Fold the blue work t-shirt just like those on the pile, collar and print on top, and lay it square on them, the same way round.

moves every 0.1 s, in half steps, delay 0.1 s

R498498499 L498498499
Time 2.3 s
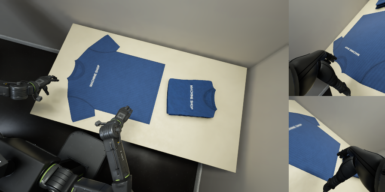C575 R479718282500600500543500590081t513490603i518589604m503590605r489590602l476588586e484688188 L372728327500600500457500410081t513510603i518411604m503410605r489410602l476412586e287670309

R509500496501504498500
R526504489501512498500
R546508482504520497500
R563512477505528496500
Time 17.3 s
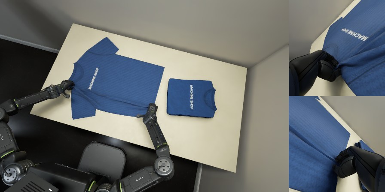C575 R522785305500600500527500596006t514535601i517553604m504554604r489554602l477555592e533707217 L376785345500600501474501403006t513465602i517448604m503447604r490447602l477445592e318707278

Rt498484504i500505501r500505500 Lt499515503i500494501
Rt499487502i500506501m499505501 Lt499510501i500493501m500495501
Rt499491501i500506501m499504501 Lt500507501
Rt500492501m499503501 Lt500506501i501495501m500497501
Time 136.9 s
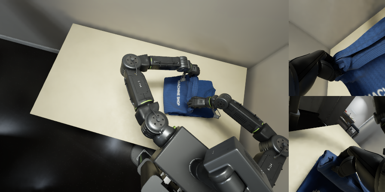C575 R585739300495600501402495517005t514535603i516553606m503550605r489546603l477547592e655681241 L589739352507599508400508496005t513465603i515447606m503449605r489452603l476453592e491675336

R552542492499500497500 L552542492502500505500
R552542492 L552540492
R550540491e508514481 L552538492503500504500t504474486r500502500
R549538493 L549538493503500504500
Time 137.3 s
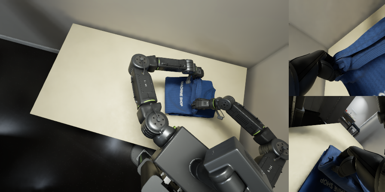C575 R593746299495600500401495516005t514535603i516553606m503550605r489546603l477547592e657685237 L597746351505600508400505496005t513465603i515447606m503449605r489452603l476453592e501679338

R547536494 L549538493503500504500
R547536494 L547536494500500504500i502520492
R545536493501500498500 L545534493r501502499
R543534492 L542532493501498503500
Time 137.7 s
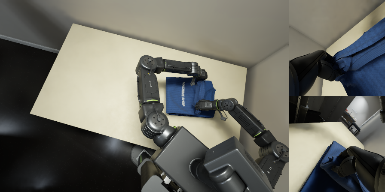C575 R601752299496600500401496516005t514535603i516553606m503550605r489546603l477547592e658688234 L605752351502600508400503496005t514465603i518447606m503449605r489453603l476453592e510683339

R542532493 L542532493
R540530494500500496500 L540530494
R537528495 L538528493502500501500
R534526496500500496500 L535526494
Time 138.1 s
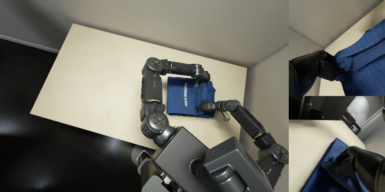C575 R608758298497600500401497516005t514535603i516553606m503551605r489546603l477547592e658691232 L612758350501600508400501495005t515466603i520447606m503449605r490453603l476453592e518687338

R532526495500500496500 L532524495
R531524494 L530522496
R528522495500500496500m500491496 L528520495
R525518495t503527485 L525518495
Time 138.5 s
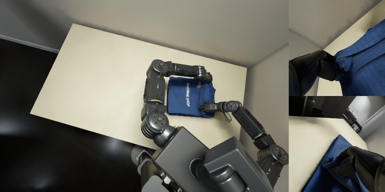C575 R613762298499600500401499516005t514534603i516553606m503551605r489546603l477547592e658692230 L617762350501600509400501496005t515466603i520447606m503449605r489453603l476453592e525689337

R516512495 L518512496
R509506496
hold
hold
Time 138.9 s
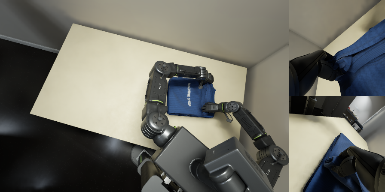C575 R616764297500600500401500516005t514534603i516553606m502550605r489547603l477547592e658693230 L620764350500600509400501496005t515466603i520447606m503448605r489453603l476453592e528691336

hold
hold
R501500498
hold
R501500498
R501500498
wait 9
R504500497 L504500497
R506502497 L506500497498502499500
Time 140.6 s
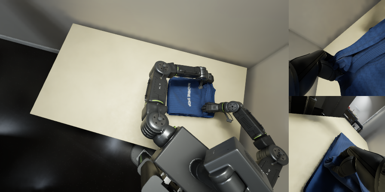C575 R616764297500600500401500516005t514534603i516553606m502550605r489547603l477547592e658693230 L620764350501600509400501496005t515466603i520447606m503448605r489453603l476453592e528691335

R512504495 L512500495496504500500
R515504497498498499500 L516500495496504500500
R515504497 L515500497496504500500
R515504497t503525487 L515500497497504501500t502475486i497519492
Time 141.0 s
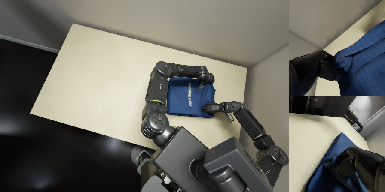C575 R618765297500600500401500516005t514534603i516553606m502550605r489547603l477547592e658694230 L622764349501600507400501497005t515466603i520447606m503448605r489453603l476453592e530691335

R511502497501498498500t502523489i501483494m501492497 L510500499498502499500t501477488i497517493
R509502496500498496500t502521490i501484494m501493497e501490507 L508500498499502497500t501478489i497517494m500508497
R508500498501500494500t501516493i500488496m501495498r500500499l500501500e501490507 L506500497498500495500t500484493i498514495m500506497r500501499l500499500
R506500497499500493500t499504498i500494498m501499499r500503500l499505500 L506500497499500493500t499497499i500506498m500502499r500497499l500495500
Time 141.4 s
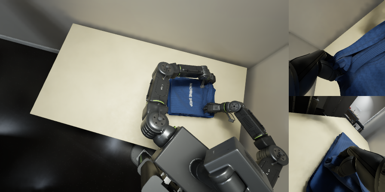C575 R620765297501600500401501515006t514533604i518552606m503550605r489547603l477547592e658693230 L623764349501600505400501499006t514466603i517447606m503448605r489453603l476453592e532692334

R506500497499500493500t498493500i500500499m501503500r500507500l500505500 L506500497499500493500t499508501i501500499m500499500r500494499l500494500
R506500497499500493500t498494501i500499500m500502501r500505500l500506500 L506500497499500493500i500501499l500494500
R505500498t499492500i500504500m500506500r501508499l500507500 L506500497499500493500t499510501i500497500m501496500r500493500l500493500
R505500498499500493500t499495500i500502500m500504500r500504500l500505500 L505500498t498507501i500498500m501498500r500497500l500496500
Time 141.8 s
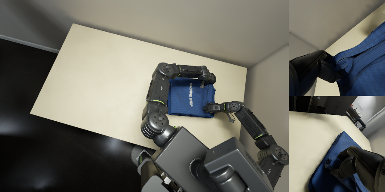C575 R621765297505600500401505515015t513526605i518553606m503553605r489552602l477553592e658692230 L625765349505600505400505499014t514473604i518447605m503447605r489447602l476446592e532693334

R505500498t500492500i500506500m500508500r500506500l500506500 L504498497501500494500t498510500i500494500m500495500r500495500l501494500
R505500498499500493500t500498500i500503500m500505501r500502500l500503500 L504498497501500494500t499506500i500498500m500498500r500499500l501498500
R505500498499500493500t500496500i500505500m500508500r500505500l500506500 L505498496499500493500t499509499i500495500m500495500r500495500l500494500
R504500497499500493500t500499500i500502500r500503500l500503500 L506500497499500493500t500505500i500498500m500498500r500497500l500497500
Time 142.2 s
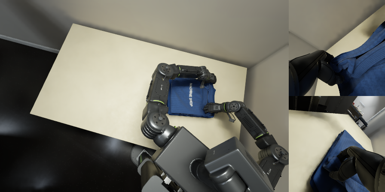C575 R622765297508600499401508515028t512519605i518559606m503560605r490558602l477560592e658691231 L626765349509599505400509499029t512483604i518442605m503442606r489442602l477440592e532694334

R505500496499500493500t500496500i500504500m500509500r500506500l500506500 L506500497499500493500t500508499i500495500m500494500r500494500l500494500
R506498497t500498500i500502500m500506501r500503500l500503500 L506500497t500505500m500496500l500497500
R511500497500500496500t500497500i500503500m500506501r500503500l500503500 L511500497500500496500i500497500l500497500
R518500496 L516500495i500498500m500498500
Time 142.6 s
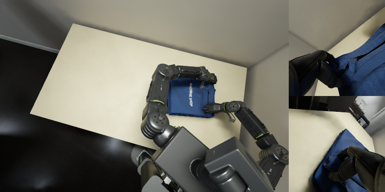C575 R623765297511599499402511515035t512516605i518563606m503566605r490563602l477565592e659690231 L627765349512599505401512499040t512489604i518437605m503437606r489437602l477435592e532694333

R523502496m500503500 L521500495r500499500
R525502495m500501500r500501500l500501500 L523500496t500499500l500499500
R525502495m500499500 L523500495t501498500i500502500m500501500r500501500l500501500
R525502495t501499500 L523500495t501489499i500506499m500504499r500506500l500506500
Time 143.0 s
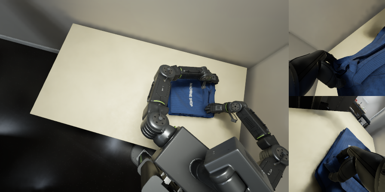C575 R627766297512599499402512515039t512515605i518565606m503569605r489564602l477566592e659690230 L631765349512599504401512499042t512490604i518436605m503436606r489436602l477434592e535695332

R524502497m500498500 L525500495t501481497i500509498m500506498
R524502497m500498500 L525500495t501479496i500509498m500506498r500505500
R525502495m500498500 L525500495t500490498i500503499m500502499r500501500l500500499
R525502495i500500499m500498500r500501500l500501500 L523500495t500505502i500495501m500497501r500496500l500496500
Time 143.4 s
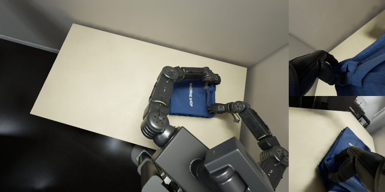C575 R631766296512599499402512515039t513514605i518564606m503567605r489565602l477566592e659690229 L635766349512599504401512499016t513472601i518445604m503442604r489442602l477440592e539696331

R525502495i500501499 L523500495t499515504i500490502m500493502r500493500l500493500
R525500495t500499500 L523500495t499512502i500493501m500496501r500496500l500496500
R525500495i500501500 L523500495t500509501i500495501m500496501r500496500l500497500
R524500497 L523500495t500503500i500499500m500499500r500499500l500499500
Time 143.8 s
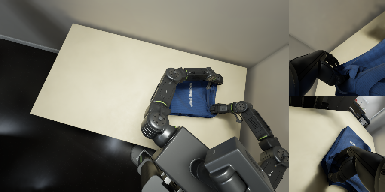C575 R635766296512599499402512515039t513514605i518565605m503565605r489565602l477567592e660691228 L639766348512599504401512499034t513483604i518437605m503437605r489436602l477434592e543697329

R524502497i500500501 L523500495t500503500i500498500m500498500r500498500l500498500
R523500496 L523500495
R524500497m500501500 L523500495
R523498496 L523498496
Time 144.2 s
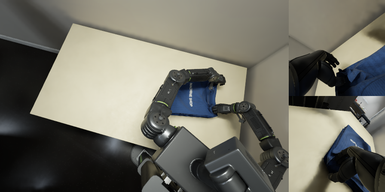C575 R639767296512599499402512515039t513514605i518566606m503565605r489566602l477567592e660691228 L643766348512599504401512499040t512487604i518435605m503435605r489434602l477432592e548698326

R520490497 L518488496
R514480496500500500500e506486501 L513478498e518484501
R508464498501500503500e510478499 L506464497501500503500
R501454498 L502452496
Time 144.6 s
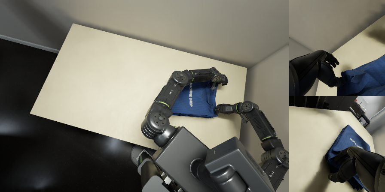C575 R642765295512599499402512515040t513514605i518565606m503566605r489566602l477567592e660690227 L646765348512599504401512499040t512487604i518435605m503434605r489434602l477432592e552697325

R496442500501500503500 L493442496500500504500
R488438498500500504500 L486436497
R480434498 L478434499500500504500
R475436500500500504500 L473434499
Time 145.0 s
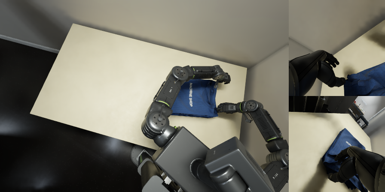C575 R642756296510599500402510515040t513514605i518565606m503566605r489566602l477567592e663686226 L645756348510599505401510499040t512487604i518435605m503434605r489434602l477432592e550691328

R472440501500500504500 L470440500500500504500
R470448502 L470446500
R470456500 L470456500500500504500
R475464500501500503500e503480506 L475464500
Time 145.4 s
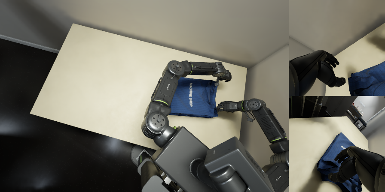C575 R637747296508600499401508515040t513514605i518565606m503566605r489566602l477567592e665682225 L641747348508600505400508499040t512487604i518435605m503434605r489434602l477432592e544685333

Re502486505 L483476498
L490486497
R496494498
hold
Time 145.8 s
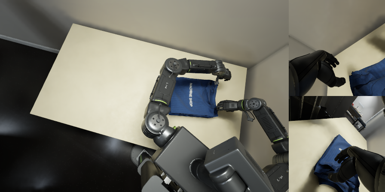C575 R635744296507600500401507515040t513514605i518565606m503566605r489566602l477567592e665679225 L639743348507600505400507499040t512487604i518435605m503434605r489434602l477432592e541683335

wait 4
R496498498
hold
hold
hold
R493498496 L491500495
R486498492 L484500491499500497500t500501500i500499500m500499500r500499500l500499500
R478496490 L474504486
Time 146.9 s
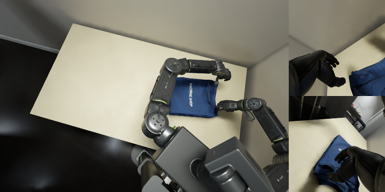C575 R635744296507600500401507515040t513514605i518565606m503566605r489566602l477567592e665679225 L639743348507600505400507499040t512487604i518435605m503434605r489434602l477432592e541682335

R471494486 L465508481498502495500i500498500m500499500r500498500l500498500
R463492484500502500500 L458514477497504494500i500499500m500499500
R458492482 L453520474497504494500t500501500i500498500m500498500r500498500
R454492480 L450530475497504494500e453512506
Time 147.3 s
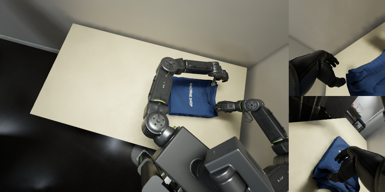C575 R631743294507600500401507515040t513514605i518565606m503566605r489566602l477567592e666679224 L634745346510599504400510500042t512488604i518433605m503433605r489432602l477431592e535683337

R454492480 L449540472498504492500t500502500i500498500m500498500l500498500
R456492481 L454548475496504491500r500499500
R461494483499502502500 L461556476496504491500t500502500r500498500
R469494486 L471560482495504493500i500499500m500499500
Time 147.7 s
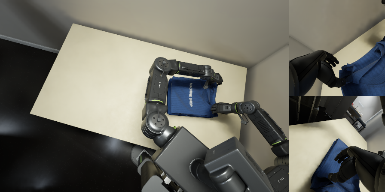C575 R624742292507600500401507515040t513514605i518565606m503566605r489566602l477567592e666678223 L627750342514599502401514502046t512490604i518431605m503431605r489431602l476429592e527686338

R477496488 L479560484497502494500t500502500i500499500m500499500l501499500
R484496491500500500500 L488556489497502494500m500499500
L492550489498502495500i500499500m500499500l500499500
L495540493498502495500
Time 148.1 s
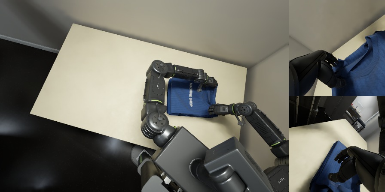C575 R619741290507600499402507516040t513514605i518565606m503566605r489566602l477567592e667678222 L623760340518598500402518503049t512491604i518430605m503430605r489430602l477427592e524691336

L498530495
L506518497
L514508496
L521502495
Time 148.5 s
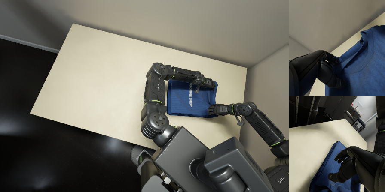C575 R619741290507600499402507516040t513514605i518565606m503566605r489566602l477567592e667678222 L623766339520598499402520504050t512492604i518430605m503430605r489430602l477427592e525694335

L523500495
L526498494
R499500497 L525498495
L527498496t501499500
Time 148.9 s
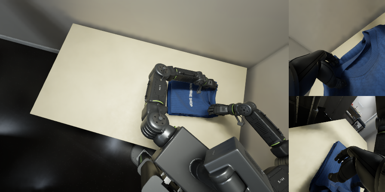C575 R619741290507600499402507516040t513514605i518565606m503566605r489566602l477567592e666678222 L626766339520598499402520504050t512493604i518430605m503430605r489430602l477427592e529695334

L528498495
L528498495
L530500496
L530500496
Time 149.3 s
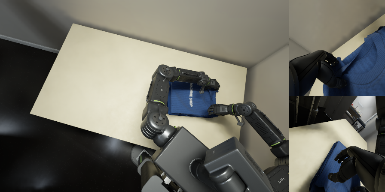C575 R619741290507600499402507516040t513514605i518565606m503566605r489566602l477567592e666678222 L631766338520598499402520504050t513492604i518430605m503430605r489430602l477427592e533696333

L530500496
L530498496
L530498496
L528498495
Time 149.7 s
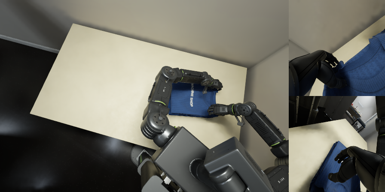C575 R619741290507600499402507516040t513514605i518565606m503566605r489566602l477567592e666678222 L636766338520598499402520504050t513493604i518430605m503430605r489430602l477427592e538697331

L528500495t500498500
L528500495e534504484
L527500496e534504484
L527498496t499498501e532504483
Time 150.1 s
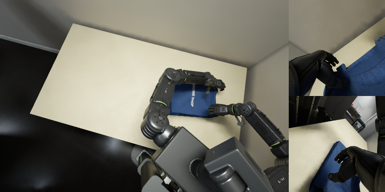C575 R619741290507600499402507516040t513514605i518565606m503566605r489566602l477567592e666678222 L641767338520598499402520504051t513493604i518430605m503430605r489430602l477427592e542698329

L525498495e530506482
L523498495e528508481
L521496495e526506485
L514486496e519496494
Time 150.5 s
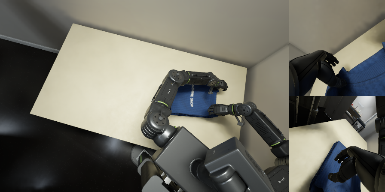C575 R619741290507600499402507516040t513514605i518565606m503566605r489566602l477567592e666678222 L645767338520598499402520504049t512492605i518430605m503430605r489430602l477427592e547698326

L507474499t500499499e509482505
L496460503501500503500e498468517
L485450503503498504500t500500499e485460528
L471444507502498505500t500501500e470454534
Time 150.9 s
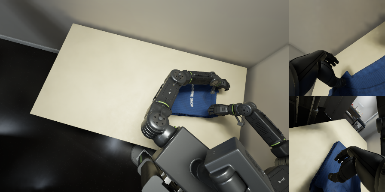C575 R619741290507600499402507516040t513514605i518565606m503566605r489566602l477567592e666678222 L647764338520598499402520504049t512491605i518430605m503430605r489430602l477427592e549696327

L459440509502498505500
L447440514502498505500
L437442516503498506500
L429446518502496508500
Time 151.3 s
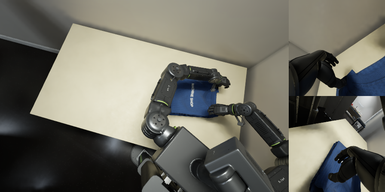C575 R619741290507600499402507516040t513514605i518565606m503566605r489566602l477567592e667678222 L642755340517599500402517503050t512492605i518430605m503430605r489430602l477427592e543688333

L425448521502496508500
L422452521502496508500
L423454520502498508500
L424458518502498508500
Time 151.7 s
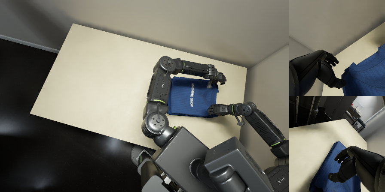C575 R619741290507600499402507516040t513514605i518565606m503566605r489566602l477567592e667678222 L631747343513599503401513501050t512492605i518430605m503430605r489430602l477427592e531682338

L429462518
L434468517502498505500e445472509
L440472515502498505500
L448476513502498505500
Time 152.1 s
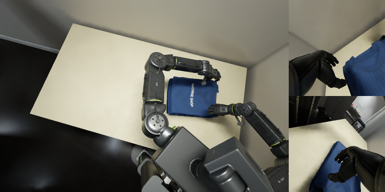C575 R619741290507600499402507516040t513514605i518565606m503566605r489566602l477567592e667678222 L619741347510599504401510500050t512492605i518430605m503430605r489430602l477427592e521677340

L459480509
L472486505
hold
hold
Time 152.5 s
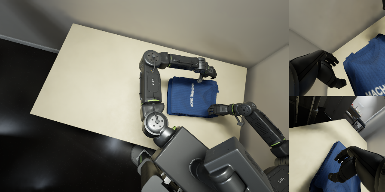C575 R619741290507600499402507516040t513514605i518565606m503566605r489566602l477567592e666678222 L611737349508600505400508499050t512492605i518430605m503430605r489430602l477427592e514674341

hold
hold
B498502500
B494510500
